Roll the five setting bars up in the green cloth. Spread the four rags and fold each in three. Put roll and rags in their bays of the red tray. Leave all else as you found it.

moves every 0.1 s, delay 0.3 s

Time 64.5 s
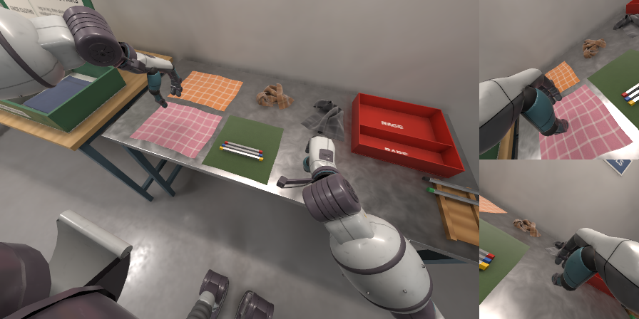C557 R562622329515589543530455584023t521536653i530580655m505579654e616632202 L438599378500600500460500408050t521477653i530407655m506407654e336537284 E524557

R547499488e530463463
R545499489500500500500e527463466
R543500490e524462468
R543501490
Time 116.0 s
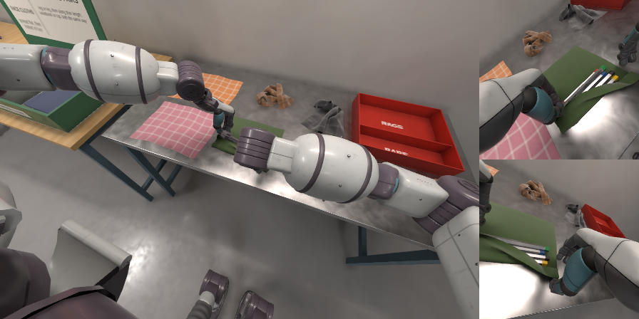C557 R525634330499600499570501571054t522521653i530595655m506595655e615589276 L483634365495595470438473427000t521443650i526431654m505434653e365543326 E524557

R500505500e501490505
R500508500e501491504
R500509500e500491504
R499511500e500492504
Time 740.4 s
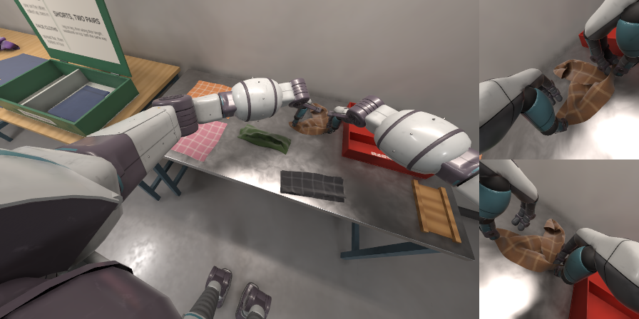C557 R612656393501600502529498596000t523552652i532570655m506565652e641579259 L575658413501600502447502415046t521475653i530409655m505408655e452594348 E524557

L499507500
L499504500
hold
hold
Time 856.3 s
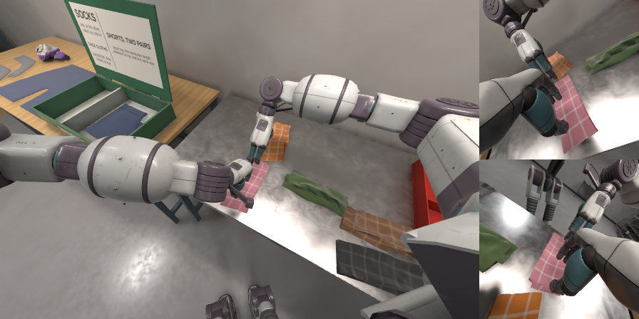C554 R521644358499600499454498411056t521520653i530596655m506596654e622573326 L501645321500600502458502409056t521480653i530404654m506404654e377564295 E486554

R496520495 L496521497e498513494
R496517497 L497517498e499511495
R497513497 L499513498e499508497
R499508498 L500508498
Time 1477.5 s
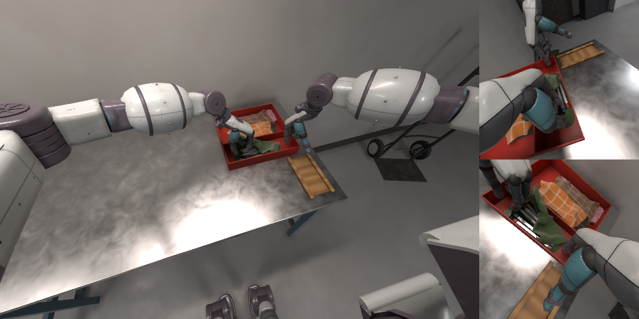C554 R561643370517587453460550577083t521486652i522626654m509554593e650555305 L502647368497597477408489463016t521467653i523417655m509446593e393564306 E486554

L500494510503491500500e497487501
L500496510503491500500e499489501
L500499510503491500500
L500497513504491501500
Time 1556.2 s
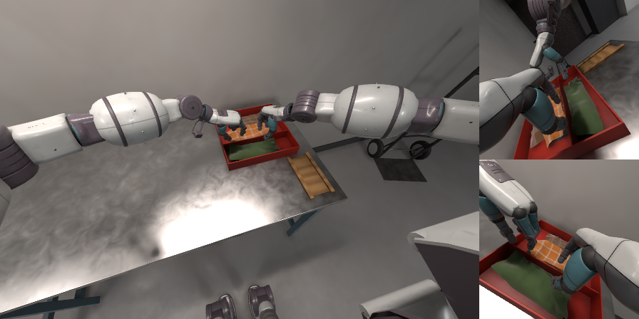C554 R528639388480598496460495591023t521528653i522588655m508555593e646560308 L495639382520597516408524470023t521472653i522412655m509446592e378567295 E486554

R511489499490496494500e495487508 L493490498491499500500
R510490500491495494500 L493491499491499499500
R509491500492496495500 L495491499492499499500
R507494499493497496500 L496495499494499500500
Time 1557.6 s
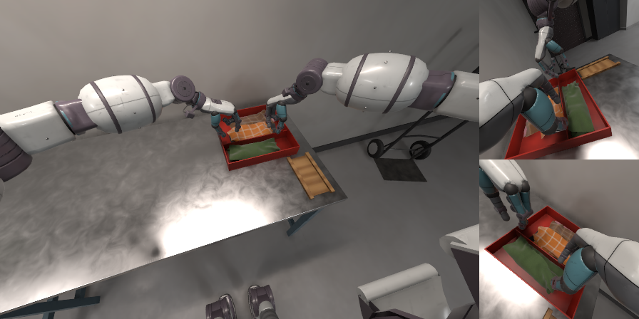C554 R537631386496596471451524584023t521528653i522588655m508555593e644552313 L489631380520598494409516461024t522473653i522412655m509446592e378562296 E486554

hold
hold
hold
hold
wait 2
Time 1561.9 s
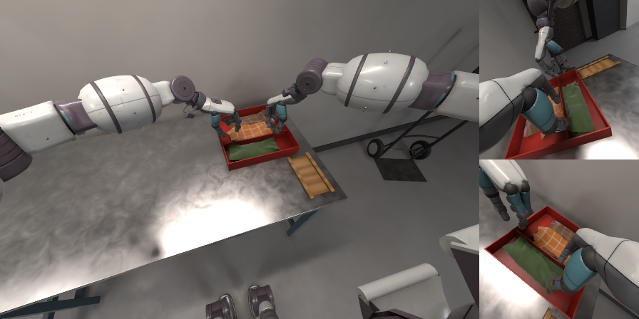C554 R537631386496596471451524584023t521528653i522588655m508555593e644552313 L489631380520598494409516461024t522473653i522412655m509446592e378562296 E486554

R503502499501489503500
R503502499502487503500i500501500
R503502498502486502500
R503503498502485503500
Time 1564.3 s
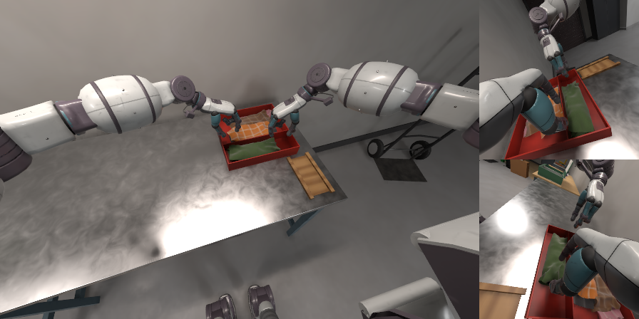C554 R545637383500599486400500494035t521520653i521596655m508555593e642560313 L489631380520598494409516461024t522473653i522412655m509446592e378562296 E486554

R497504496499497501500t500501500i500499500e497499503
R494508492498494501500t501506500i501494500m500499499
R492510490497493501500t500501500i500498500m500499500
R492510490497493500500t500504500i500495500
R492510491498493500500t500499500i500501500m500500501
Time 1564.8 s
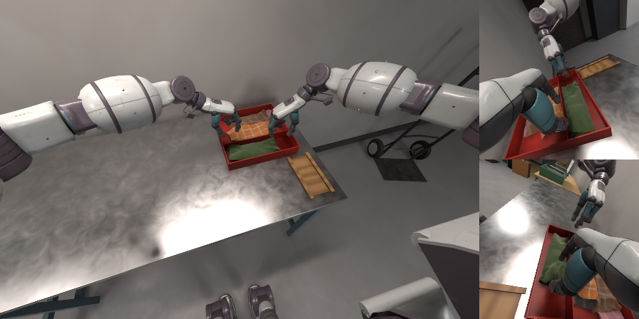C554 R545638383501599486400500492035t521520653i521596655m508555593e641561314 L489631380520598494409516461024t522473653i522412655m509446592e378563296 E486555

R493509492498494500500i500501500
R494509492498495500500t500499500
R495509493498495500500
R496510494498495500500
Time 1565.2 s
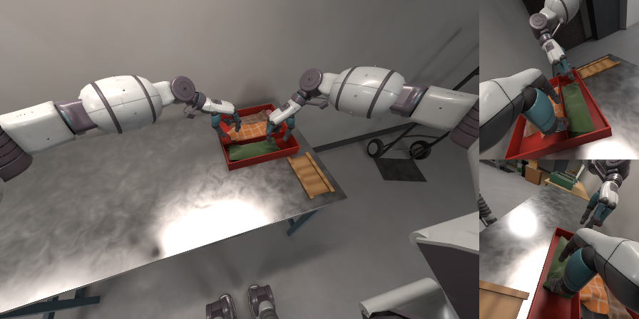C554 R542642379502598483402499482029t521523653i522592655m508554593e638563316 L489631380520598494409516461024t522473653i522412655m509446592e378563296 E486554

R496510495499496500500
R497509496
R498509498500498499500
R499510499
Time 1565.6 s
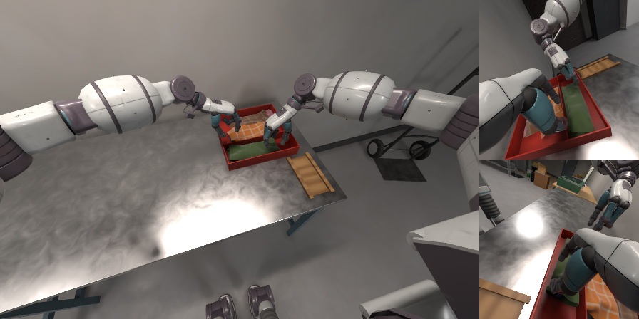C554 R540646376503598480403498474031t521523653i522593655m508554593e635566318 L489631380520598494409516461024t522473653i522412655m509446592e378563296 E486554

R499511499500500499500
R500512500
R500512500500500498500e497501503
R500512500501500498500e497500504
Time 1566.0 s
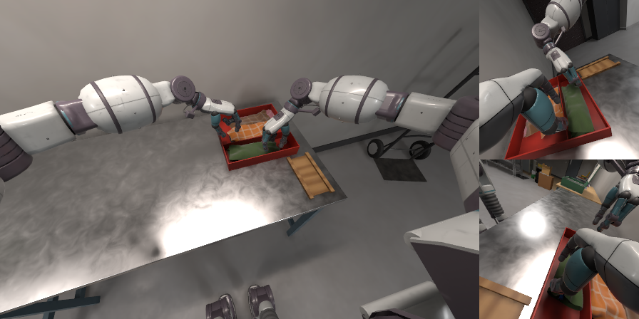C554 R539650375504598480404498471031t521523653i522593655m508554593e633567319 L489631380520598494409516461024t522473653i522412655m509446592e378563296 E486554

R500512500501500498500
R500510499501500498500
R499509499
R499507500
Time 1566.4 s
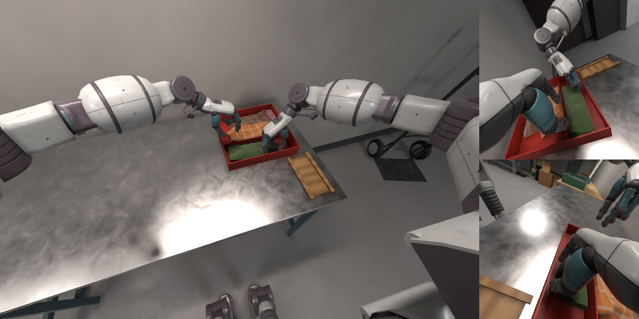C554 R539654374506598480404500472031t521523653i522593655m508554593e632568320 L489631380520598494409516461024t522473653i522412655m509446592e378563296 E486554

R500505500
R500502501
R500501502
R499500503501499501500
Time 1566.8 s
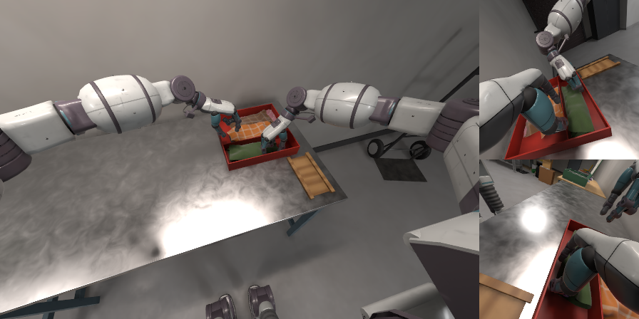C554 R539659374508598481404503472031t521523653i522593655m508554593e631569320 L489631380520598494409516461024t522473653i522412655m509446592e378562296 E486554

R499500504502498501500
R499500505502498502500
R499499505501497502500
R500499504501497502500
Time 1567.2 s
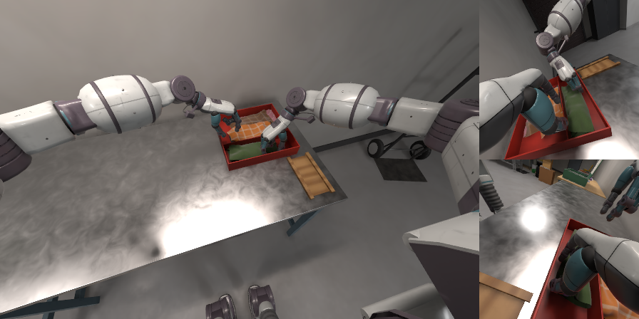C554 R539659375508598481404502471031t521523653i522593655m508554593e631570320 L489631380520598494409516461024t522473653i522412655m509446592e378562296 E486554

R500499504502496502500
R500499504502496503500
R499498504501495503500
R500498504501495503500
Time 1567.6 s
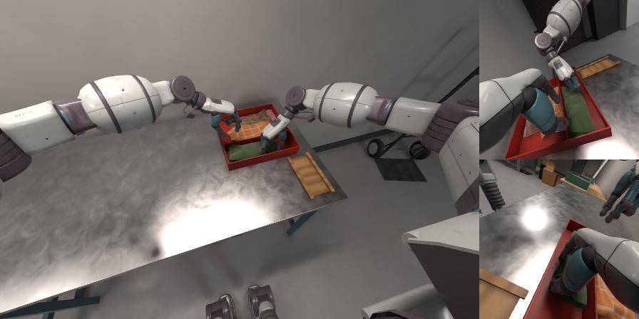C554 R538659377506599484405500468031t522523653i522593655m508554593e630570321 L489631380520598494409516461024t522473653i522412655m509446592e378562296 E486554

R499499504501496503500
R500499504502496503500
R499498504502496503500
R500498505502497503500
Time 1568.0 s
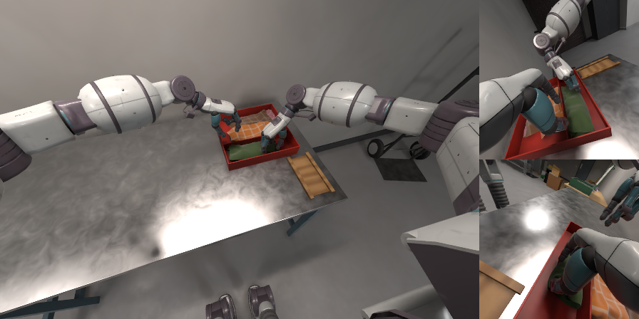C554 R538658379503599486408497461031t522522653i522593655m508554593e629571321 L489631380520598494409516461024t522473653i522412655m509446592e378562296 E486554

R500499505502497503500
R500499504502497503500
R500498504501497502500
R500498504501498502500
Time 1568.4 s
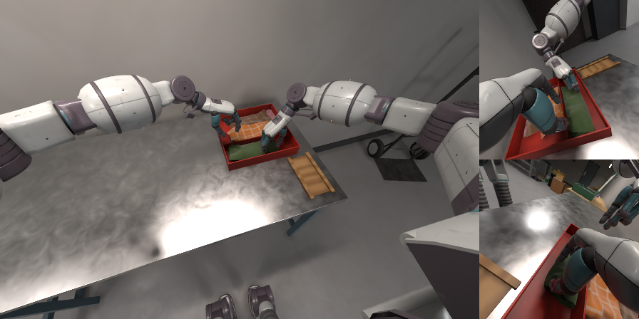C554 R538658380499599489410494456031t522522653i522593655m508554593e629572321 L489631380520598494409516461024t522473653i522412655m509446592e378562296 E486554

R500498504500499502500
R500497504500499502500
R499496504
R499495504
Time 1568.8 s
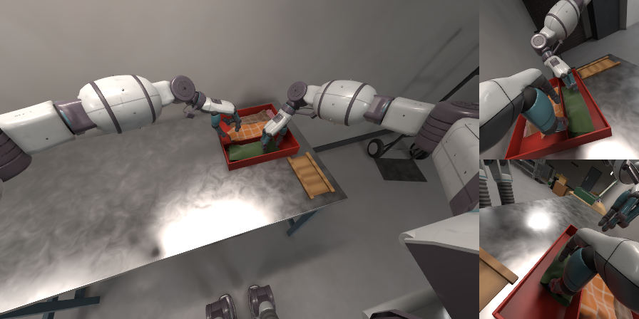C554 R537657382496600491412492453031t522522653i522593655m508554593e628572322 L489631380520598494409516461024t522472653i522412655m509446592e378562296 E486554

R499494503e498494504
R499492503500500499500
R499490503
R499491502500501499500
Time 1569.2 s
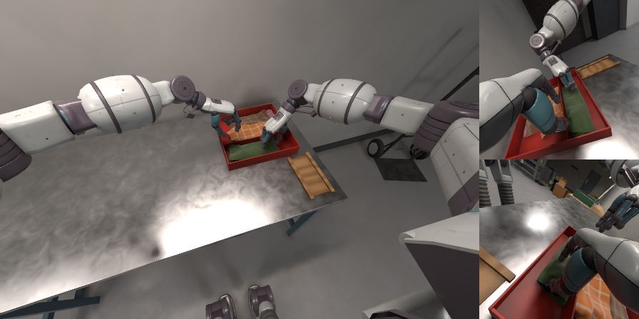C554 R537655384494599491413490452031t522522653i522593655m508554593e627572322 L489631380520598494409516461024t522473653i522412655m509446592e378562296 E486554

R500491502501502499500
R500490502501503499500
R500489502500504499500
R500489501500504499500
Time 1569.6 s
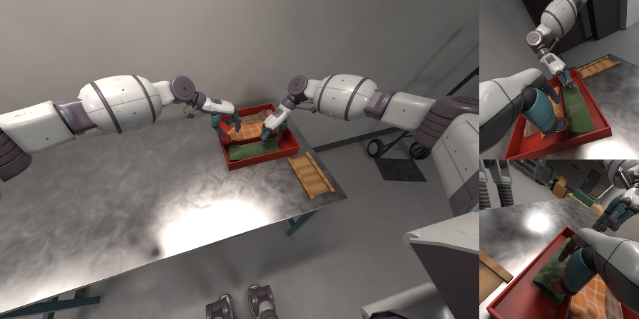C554 R537652385495599491413491452031t522522653i522593655m508554593e627570323 L489631380520598494409516461024t522473653i522412655m509446592e378562296 E486554

R500489501500504498500
R501489501499504498500
R501488501499504498500
R502488501499504498500
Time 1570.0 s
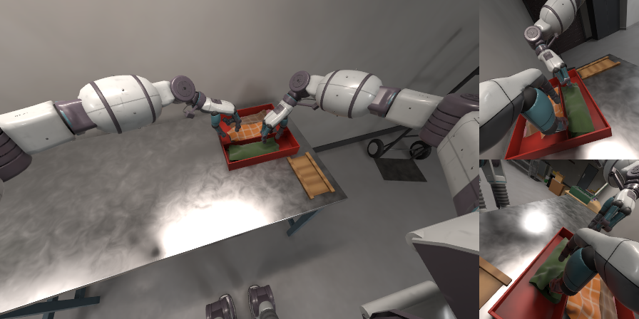C554 R537647386496600492410493457031t522522653i522593655m508554593e629568322 L489631380520598494409516461024t522473653i522412655m509446592e378562296 E486554

R502486501499505498500
R502486501499506497500
R502487500499506497500e505490498
R501492499e503492499
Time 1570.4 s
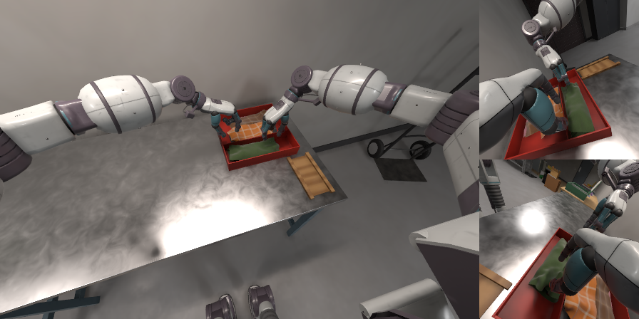C554 R537643386499600491407496462031t522522653i522593655m508554593e631566322 L489631380520598494409516461024t522473653i522412655m509446592e378562296 E486554

hold
hold
hold
hold
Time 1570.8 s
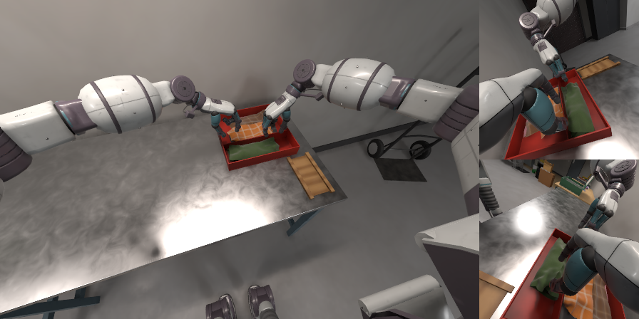C554 R538638386502599490405498469031t522522653i522593655m508554593e632562321 L489631380520598494409516461024t522473653i522412655m509446592e378562296 E486554

hold
hold
hold
hold
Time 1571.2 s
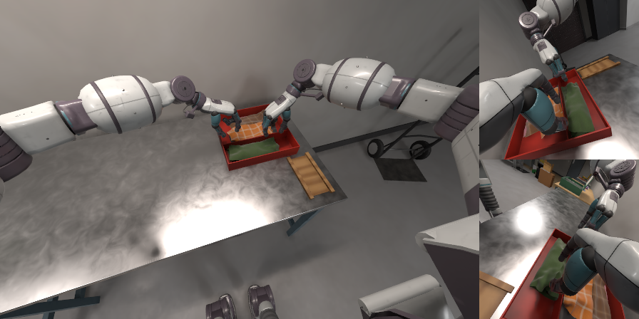C554 R538638386502599490405498469031t522522653i522593655m508554593e632562321 L489631380520598494409516461024t522472653i522412655m509446592e378562296 E486554

hold
hold
hold
hold
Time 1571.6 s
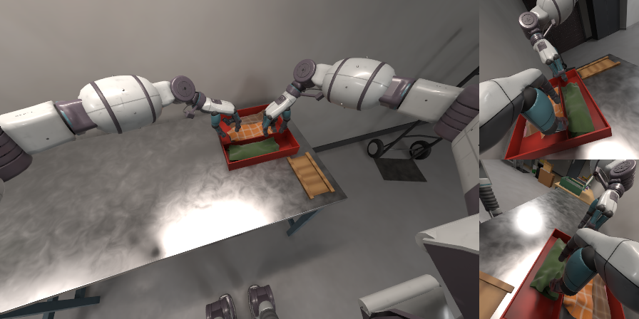C554 R538638386502599490405498469031t522522653i522593655m508554593e632562321 L489631380520598494409516461024t522473653i522412655m509446592e378562296 E486554

hold
hold
hold
hold
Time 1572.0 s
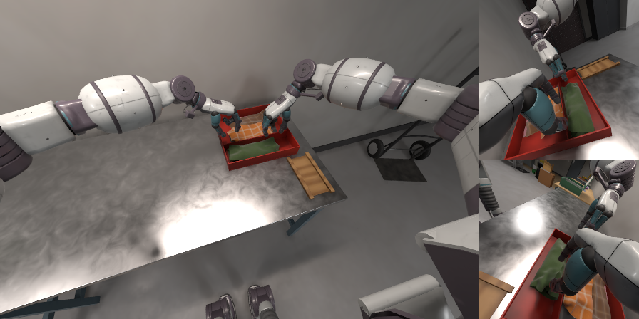C554 R538638386502599490405498469031t522522653i522593655m508554593e632562321 L489631380520598494409516461024t522473653i522412655m509446592e378562296 E486554

hold
hold
hold
hold
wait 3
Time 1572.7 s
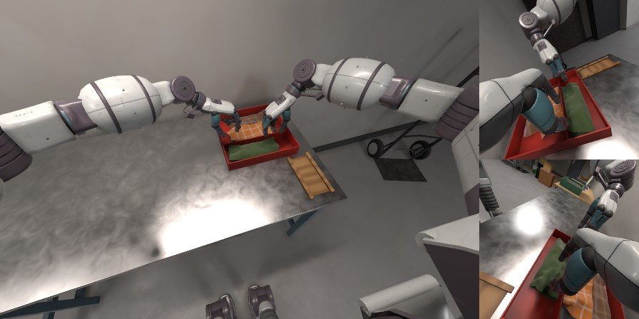C554 R538638386502599490405498469031t522522653i522593655m508554593e632562321 L489631380520598494409516461024t522473653i522412655m509446592e378562296 E486554

hold
R502498501500501501500t500498500i500502500 L498499498t500502500i500498500
R505497502500501502500t500494500i500506500 L495497495500499500500t500506501i499494500
R508495503499501503500t500491500i500509500 L493495493t500509501i499491500
R508494503499501504500t500489500i499511500 L492495492500498500500t500511500i499489500
R509494503500502505500t500488500i499511500 L491494491t500511500i500489500e487492491
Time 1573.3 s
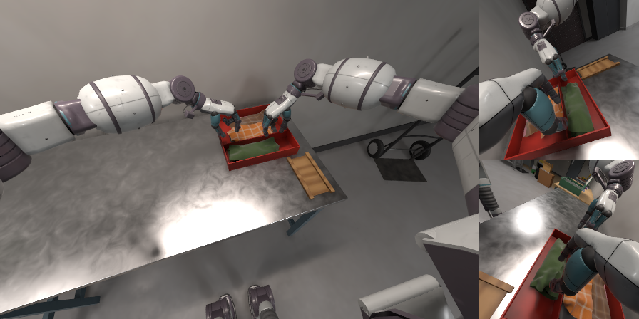C554 R539637386501599490405498470032t521522653i522594655m508554593e633562321 L489631380520598494409516461025t521473653i522411655m509446592e377562296 E486554

R510494503500502506500t500488500i500511500 L490494490501498500500t500512500i500489500e486491490
R512493504500502506500t500488500i500511500 L489493488t500512500i500489500e485492488
R513491504500502506500t500489500i500511500 L488492487501498500500t500512500i500489500e485493486
R514492504499502506500t500489500i500511499 L486492487t500511500i500489500e484492485
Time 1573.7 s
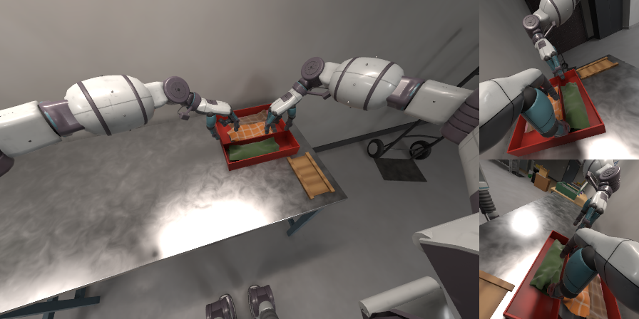C554 R542635388494599489404491472051t521509653i521607655m508554593e635562319 L486628376520598495410517459044t521486653i521398655m509446592e373560292 E486554

R514492505499502507500t500489500i500510499 L486492487501498500500t500511500i500489500e484492485
R515492505500502507500t500490499i500509498 L486492486t500511500i500491500e484493484
R515491505500502507500 L486491486500498499500t500511498i500490498e484492483
R515490505499502507500 L486490485501498500500t500508498i500492498e484491483
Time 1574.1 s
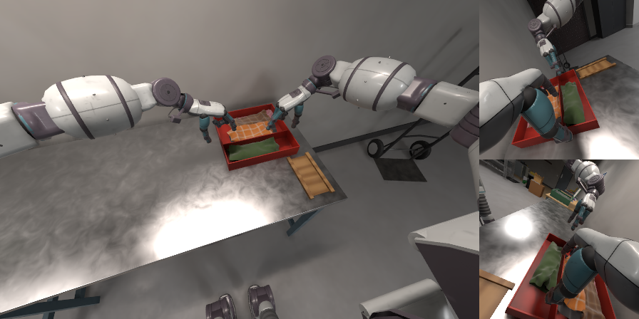C554 R547631390485598489405483475073t521495653i521622655m508554593e639562316 L480625371520598497411517457065t521500654i521384655m509446592e367557287 E486554

R515491505499503508500 L485491485501497500500e484492482
R516491505500503508500 L485491485e485493482
R516491505500503508500 L485491485500498500500
R515491505499502507500 L485492485500498500500
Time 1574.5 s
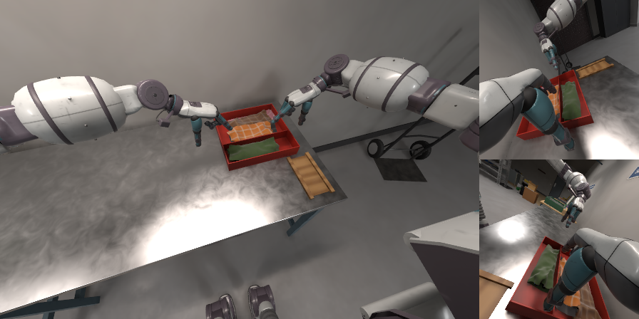C554 R553627392474596489406472478084t521487652i521629653m508554593e642562312 L474621365520598500413518455083t521512652i521372653m509446592e360553280 E486554

R515492505499502507500 L486492486501498500500
R514491505500502507500 L487491487501498500500
R513493505500502507500 L487492487500498500500
R512492504500502506500 L487492487500498500500
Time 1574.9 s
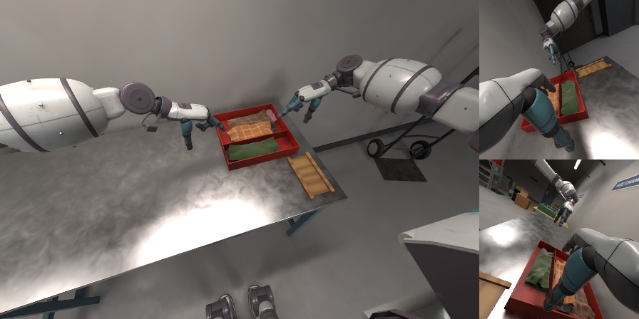C554 R559623394464593490409462481085t521487652i521629653m508554593e645563309 L468618359521598501414519452086t521514652i521370653m509446592e354550272 E486554

R512494504499502506500 L488493488501498500500e490492483
R511494504499502505500 L489494489
R510494504500501505500 L491494490500499500500
R509495503500501504500 L492495492500499500500
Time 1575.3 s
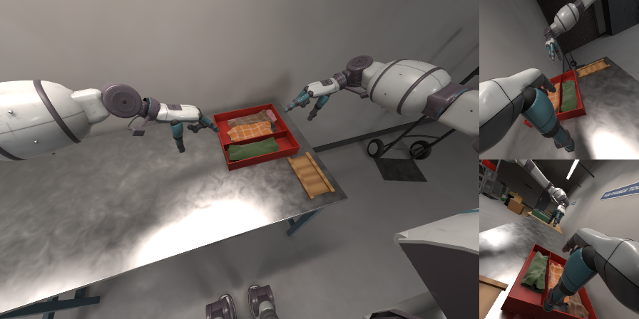C554 R564619396455589491413454484085t521487652i521629653m508554593e646563307 L463614353521598503416520449086t521514652i521370653m509446592e349548264 E486554

R507496502500501504500 L493495493500499500500
R506497502499501503500 L494496495500499500500
R505498501499501502500 L496497496
R502499501 L498499498
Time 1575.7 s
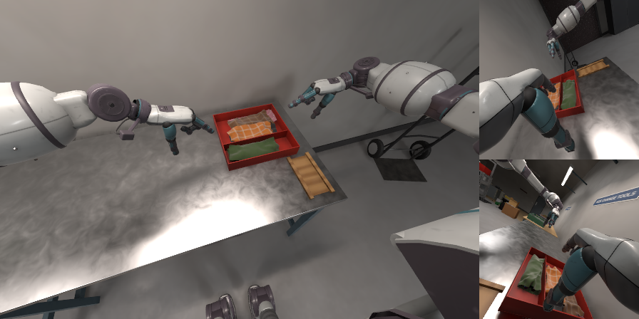C554 R568617397449585492416448486085t521487652i521629653m508554593e647564306 L459612350521598505417520448086t521514652i521370653m509446592e345546258 E486554

L499500499
hold
hold
hold
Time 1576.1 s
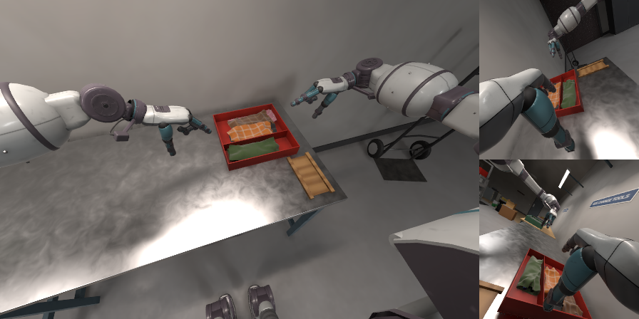C554 R569616398446584492417445487085t521487652i521629653m508554593e647564305 L457611348521598505417520447086t521514652i521370653m509446592e344545255 E486554

hold
hold
hold
hold
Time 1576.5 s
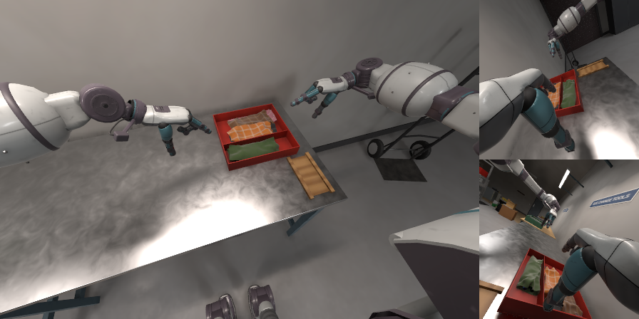C554 R569616398446584492417445487085t521487652i521629653m508554593e647564305 L457611348521598505417520447086t521514652i521370653m509446592e344545255 E486554

hold
hold
hold
hold
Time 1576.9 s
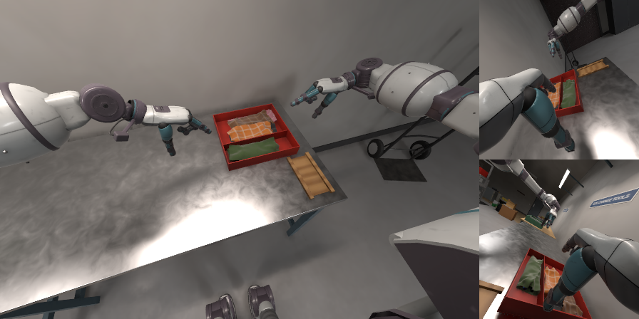C554 R569616398446584492417445487085t521487652i521629653m508554593e647564305 L457611348521598505417520447086t521514652i521370653m509446592e344545255 E486554

done
